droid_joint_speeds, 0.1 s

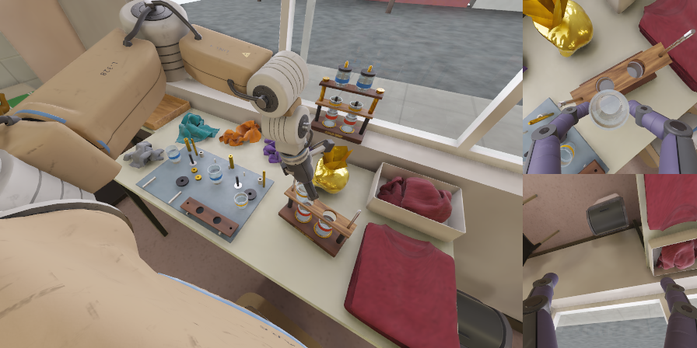R joints -26 133 37 103 -67 16 61, 460 -431 370, 40 -10 -91, 26 97 0, 126, tips 0 -74 146, 0 74 147. L joints 107 27 -104 114 -66 -7 -128, 424 143 207, 29 -18 -94, -55 -84 -1, 42, tips 0 29 146, 0 -30 146. Torso joints 438. Base. Head 36 48. Camera 91 45 627, 54 39 -74, 59 -81 0

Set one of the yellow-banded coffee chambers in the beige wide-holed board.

[0.00, 0.00, 0.00, 0.00, 0.00, 0.00, 0.00, 0.00, 0.000, 0.000, 0.000, 0.000, 0.000, 0.000, -0.19, -0.50, -0.02, -0.71, 0.25, 0.15, -0.77, 0.79, 0.000, 0.000, 0.000, 0.000, 0.000, 0.000, 0.000, 0.000, 0.000, 0.00, 0.00, 0.00]
